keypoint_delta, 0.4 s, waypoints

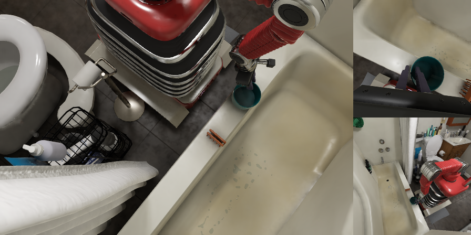R 305 1286 317, 29 94 -18, -36 -6 -93, 22. Camera 1749, 0 99 14, 100 0 0

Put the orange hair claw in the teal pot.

R482449505499500500498500500
